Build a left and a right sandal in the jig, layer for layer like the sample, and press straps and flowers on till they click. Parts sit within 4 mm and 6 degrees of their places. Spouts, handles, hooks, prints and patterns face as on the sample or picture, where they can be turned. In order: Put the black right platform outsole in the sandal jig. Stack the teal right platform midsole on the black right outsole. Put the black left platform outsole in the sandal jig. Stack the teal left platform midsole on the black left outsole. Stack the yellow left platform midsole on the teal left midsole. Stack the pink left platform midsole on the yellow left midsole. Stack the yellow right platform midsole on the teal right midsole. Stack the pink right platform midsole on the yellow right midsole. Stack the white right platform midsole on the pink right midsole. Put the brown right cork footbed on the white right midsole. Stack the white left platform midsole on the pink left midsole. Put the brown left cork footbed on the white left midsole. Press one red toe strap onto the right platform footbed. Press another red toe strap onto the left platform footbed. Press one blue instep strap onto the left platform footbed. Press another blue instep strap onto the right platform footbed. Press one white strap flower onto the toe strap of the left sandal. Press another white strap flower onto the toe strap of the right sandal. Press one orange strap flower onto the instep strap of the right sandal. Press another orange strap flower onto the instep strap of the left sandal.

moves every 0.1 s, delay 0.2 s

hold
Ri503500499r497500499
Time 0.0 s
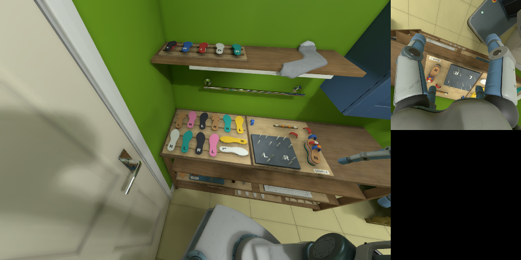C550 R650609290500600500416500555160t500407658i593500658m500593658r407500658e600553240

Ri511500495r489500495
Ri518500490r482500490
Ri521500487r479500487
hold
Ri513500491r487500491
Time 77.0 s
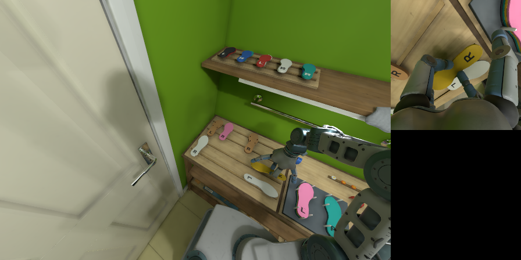C550 R602670319493599490447488416017t500480655i601500654m500516654r398500654e598561269

R501498499500501500500
R506492494500506499500t500511495i498500501m500483491r502500501
R513485486500512498500
R522484476500520497500
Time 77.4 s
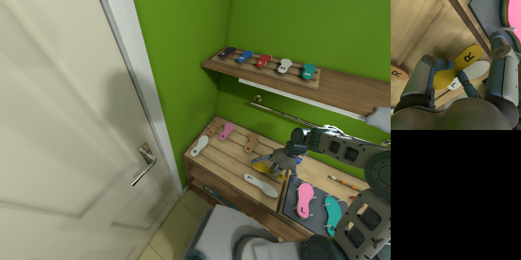C550 R603669318493599490444488418016t500481654i598500655m500515653r401500655e599560268

R530487469500526496500t500509495i499500501m500485491
R534491465501530495500t500508496m500487492r501500500
R535494463501532495500t500507497m500489494
R535495462501533495500t500506497m500491494
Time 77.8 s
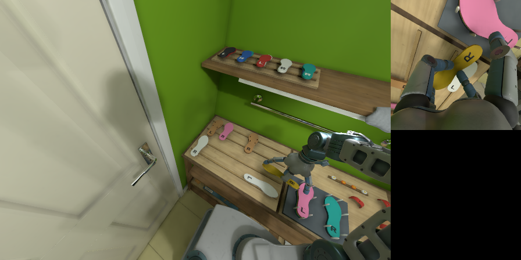C550 R615663306496600493418493443015t500481654i598500656m500515654r402500656e600556254

R535496463501532496500t500505498m500491495
R536497463501532496500m500492495
R536498463502532496500m500491495
R535499462502532496500t500506497e502500474
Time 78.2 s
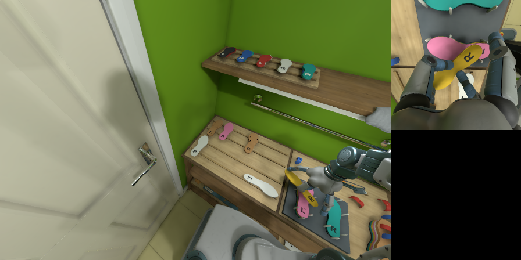C550 R630662290500600496401499488015t500481655i597500656m500515654r403500656e601554242

R535500462503532497500
R535502463503532497500
R533505466503530497500
R525509474502522498500
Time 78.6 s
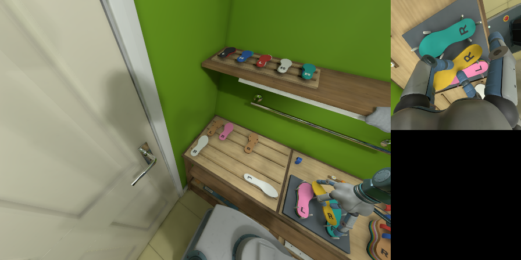C550 R646662274503600500407503536016t500480655i597500656m500515654r403500656e603555232

R516511483501514499500
R508508493501507499500m500490495
hold
hold
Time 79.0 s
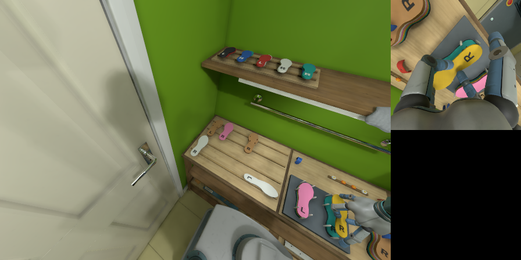C550 R653666266505600502418503557016t500480655i597500656m500515654r403500656e606555230

hold
R500500500
Rm500491495
hold
Rt500506497
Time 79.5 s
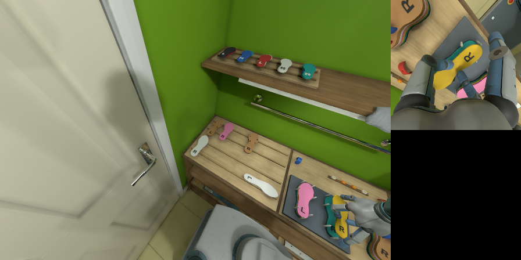C550 R654666266506600502418503557016t500480655i597500656m500515654r403500656e606555230

hold
R499501501500501499500
R499503502501502499500
R499507502
R500511500
R500514500
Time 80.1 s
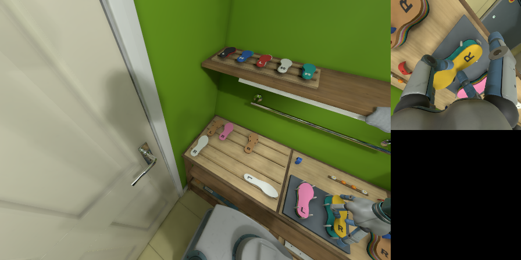C550 R653667267506600503419504559016t500480655i597500656m500515654r403500656e606556231

R500514500
R500511500
R499508500
R500504500t500500499i507500496m500498498r493500497
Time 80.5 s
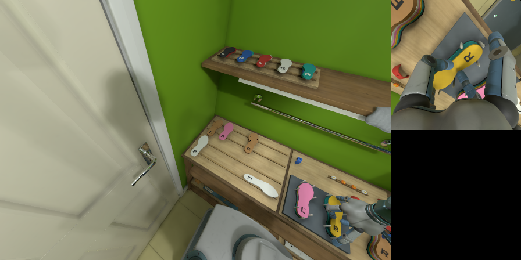C550 R653673267506600503419504559016t500480655i597500656m500515654r403500656e609557233

Rt500490502i518500489m500512502r482500490
R500500500t500483503i519500488m500521504r479500487
Rt500484503m500521504r483500488
Ri512500491r488500490
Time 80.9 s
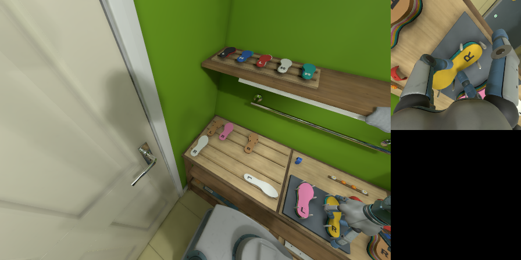C550 R653674267506600503419504559033t500472656i611500648m500524655r389500648e610557234

Ri509500493r492500493
Ri507500494
hold
hold
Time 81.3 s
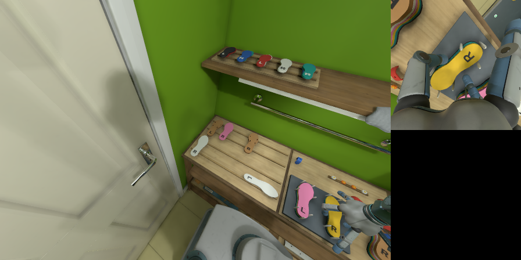C550 R653674267506600503419504559055t500463658i623500639m500537657r377500639e610557234

R500486500t500503499m500496499r500500501
R499472501t500507498i498500502m500491497r504500503
R492467509t500503499i499500500m500496499r500500501
R485473520t500499501m500501501
